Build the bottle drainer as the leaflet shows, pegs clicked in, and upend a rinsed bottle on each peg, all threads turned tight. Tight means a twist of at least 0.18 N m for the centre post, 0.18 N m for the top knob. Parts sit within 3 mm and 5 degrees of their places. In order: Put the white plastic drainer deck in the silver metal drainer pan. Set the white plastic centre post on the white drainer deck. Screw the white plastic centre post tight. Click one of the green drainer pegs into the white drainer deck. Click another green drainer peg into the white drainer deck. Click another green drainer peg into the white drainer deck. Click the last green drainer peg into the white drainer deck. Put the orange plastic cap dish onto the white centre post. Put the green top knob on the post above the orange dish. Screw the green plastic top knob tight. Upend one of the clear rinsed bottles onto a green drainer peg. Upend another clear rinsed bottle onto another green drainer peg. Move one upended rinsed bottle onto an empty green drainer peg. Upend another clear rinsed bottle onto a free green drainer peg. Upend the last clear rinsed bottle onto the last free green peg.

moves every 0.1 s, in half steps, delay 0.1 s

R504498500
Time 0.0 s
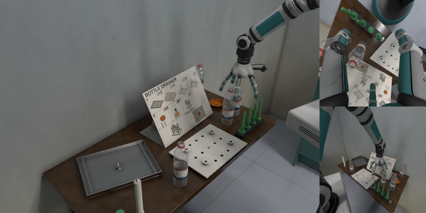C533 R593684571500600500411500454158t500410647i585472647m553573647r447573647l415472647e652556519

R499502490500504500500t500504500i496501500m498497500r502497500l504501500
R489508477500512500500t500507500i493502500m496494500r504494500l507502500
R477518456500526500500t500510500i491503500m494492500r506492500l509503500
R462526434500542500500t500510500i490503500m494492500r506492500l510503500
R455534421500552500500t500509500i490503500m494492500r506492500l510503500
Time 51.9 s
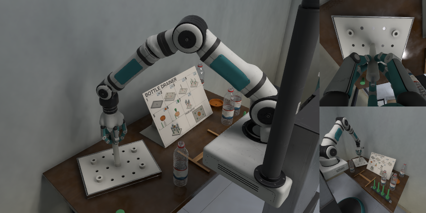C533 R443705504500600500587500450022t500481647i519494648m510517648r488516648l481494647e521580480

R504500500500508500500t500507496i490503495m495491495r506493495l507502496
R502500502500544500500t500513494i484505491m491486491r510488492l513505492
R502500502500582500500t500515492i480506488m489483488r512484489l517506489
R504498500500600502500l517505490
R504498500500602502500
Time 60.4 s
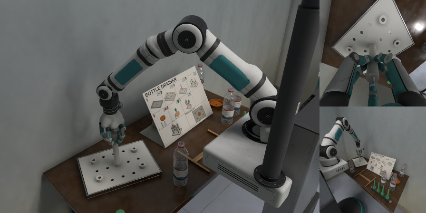C533 R444705504500600500525500403020t500482646i517495647m511514646r490515646l482494647e521580480

R504496500500600500500
R504496500500600500500
R504496500500600500500
R504496502500600500500
R504496502500600500500
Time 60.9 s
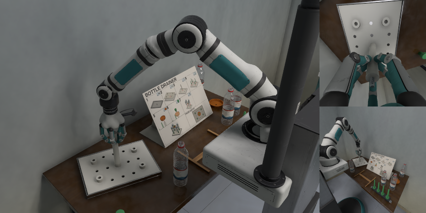C533 R444705504500600500435500424020t500482646i517495647m510514646r490515646l482494647e521580480

R504496500500602500500
R504496500500602500500
R504496500500600500500
R504496500500600500500
R504496502500602500500
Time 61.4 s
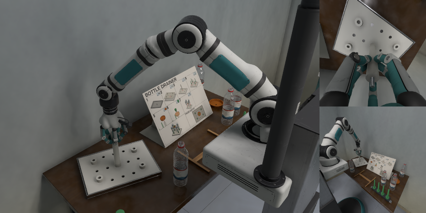C533 R443705504500600500400500510020t500482646i517495647m510514646r490515646l482494647e521580480

R504496502500604500500
R506496499500606500500
R506496499500604500500
R504496500500592500500m488487489r509483489l519505489
R504496500500576500500
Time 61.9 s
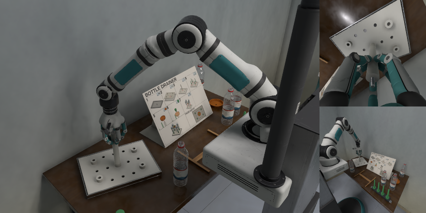C533 R444706504500600500453500588020t500482646i517494647m512514646r491516646l483495647e521580480

R504496500500562500500i482509489m485488490r507481489l519502490
R504496500500550500500i483511488r505481489l519500490
R504496500500538500500i483513489m483490490r504480489l520497490
R504496500500528500500i484514489m482491490r502479490l521495490
R506496499500516500500i485515489l521494490
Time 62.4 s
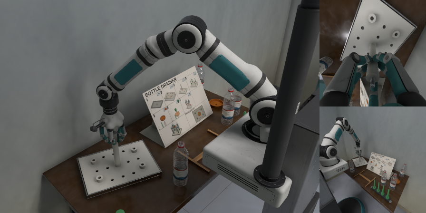C533 R443706504500600500506500600020t500482646i516491646m514512646r494517646l482499646e521580480

Ri485516489m481492490l521493490
Rr501478489l522492489
Ri485517489m480493490l522491490
Rt500510495i487512491m485492492r503482491l518495491
Rt500504498i495505497m494497497r501493497l507498497
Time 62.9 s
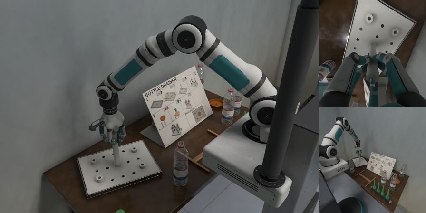C533 R443706504500600500512500599020t500482646i516492647m513512646r493517646l482498647e521580480

Rt500499500i500499500m501500500r500501500l500501500
Rl499500500
R504498500t500499500i500500499m500501500r499500500
Ri500501499r499500499l499499499
Rt500498499i502500499m500502499r498501499l497498499
Rt500494500i507500500m502506500r494505500l493496500
Rt500493500i509500499m502509499r492504500l494495500
Ri507501500m501507501l496495501
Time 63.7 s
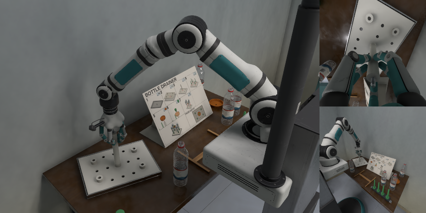C533 R444706504500600500513500599027t500478646i520490646m516515646r491520646l478497646e521580480

Rt500498500i503501500m499504500r496501500
hold
R502496500m499500500r499499501
R502482500
R504464500
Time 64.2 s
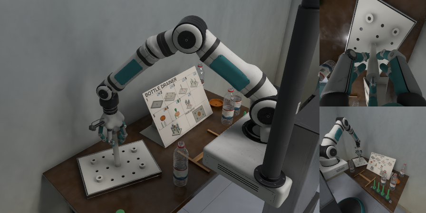C533 R444705504500600500513500599038t500473646i526491646m516522646r484522646l474492647e521580480

R504442500
R504422502t500501500i499500500r501498500l502500500
R506424501500502500500r501499499l501500499
R512438503500504500500t500504498i495502498m497496498r504495497l506502497
R538456514500506500500t500501500i500501500m499500500r501499500l501500500
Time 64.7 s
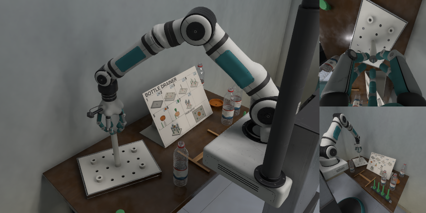C533 R444688504500600500514500599036t500474646i525491646m516522646r485521646l476492646e527573478

R567470524500510500500i500501500
R588482530500512500500t500503499i495502498m497496498r503496498l505501498
R598488533500510500500t500509496i487504494m492489494r508489493l513504493
R601494535500510498500t500501501i499500501m500499501r500500501l500500501
R601498535500510498500t500500501i500499501m500500501r500500501l500500501
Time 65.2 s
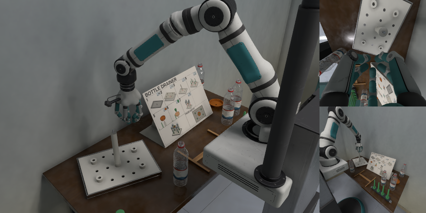C533 R465682512500600500523500597020t500480644i517495643m510515643r490513642l484495642e541563478

R601500535500508498500t500495503i506498504m504505504r495507504l492498504
R601502535500510500500
R601504537500510500500
R601506535500510498500
R601508535500512498500
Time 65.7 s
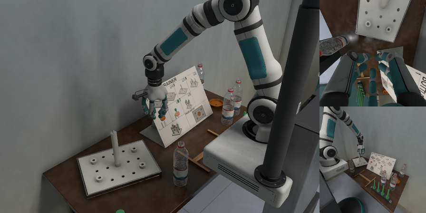C533 R492683522500600499532501595031t500476647i522493647m514519647r486519646l478493646e556555479

R601512535502514500500
R601516535502516500500
R599520535500518498500
R597526535500522498500
R595530535502524498500
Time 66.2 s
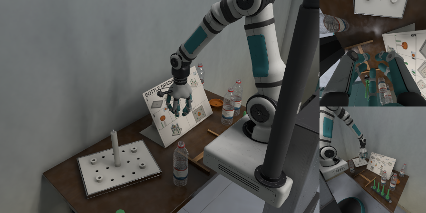C533 R519688531500600499546501589032t500476647i522493647m514519647r486520646l477493646e567552480

R594532533502526498500
R594534533500526500500
R594532533500524500500
R596528533502520498500
R596524533502514498500
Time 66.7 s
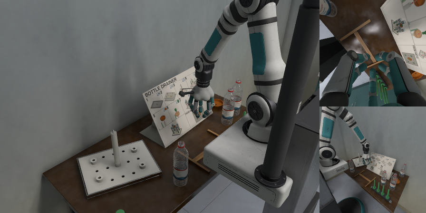C533 R545697541499600499566501576032t500476647i522493647m514519647r486520646l477493646e572553486

R592520530502510498500
R571514524
R546510517500502500500
R523504507
hold
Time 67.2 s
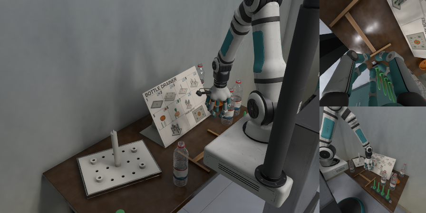C533 R564702547499600499570501571032t500476647i522493647m514519647r486520646l477493646e578555493

hold
hold
hold
R500500500
R498500500
hold
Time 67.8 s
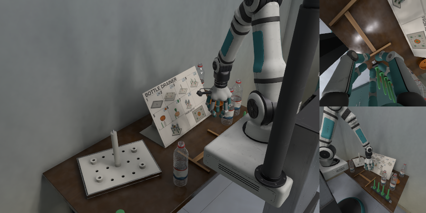C533 R564702548500600499570500571032t500476647i522493647m514519647r486520646l477493646e578555493

hold
hold
R517500504
R534500512
R559498521
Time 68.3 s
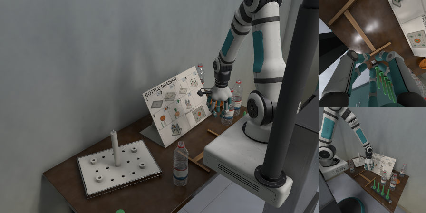C533 R566702548500600499570500571032t500476647i522493647m514519647r486520646l477493646e578555494

R580498531
R593498535
R595500537502498498500
R593500535502498498500
R586498532
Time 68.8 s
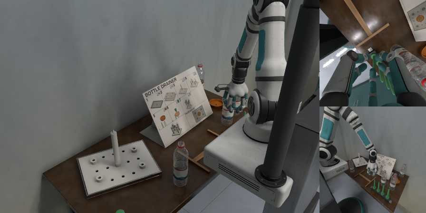C533 R588702558500600500570500572032t500476647i522493647m514519647r486520646l477493646e586556498

R565498525
R542500515
R521498508
hold
hold
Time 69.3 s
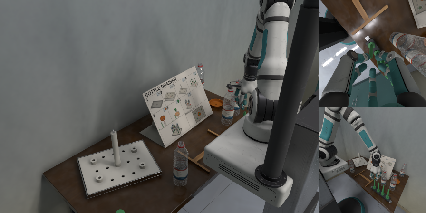C533 R601702563500600500570500572032t500476647i522493647m514519647r486520646l477493646e592559502

hold
hold
hold
R501514494
R501534490
R501552492
